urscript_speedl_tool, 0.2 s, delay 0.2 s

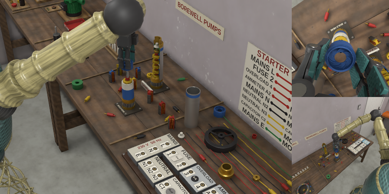R -86 1000 1609, 0 100 0, 27 0 96, 50. Base. Camera 1248, 0 59 80, 100 1 0

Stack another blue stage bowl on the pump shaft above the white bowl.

speedl(in_tool([-0.002, 0.000, 0.026, 0.00, 0.00, 0.00]), a=5)
rq_move(163)
set_base([0.000, 0.000, 0.00])
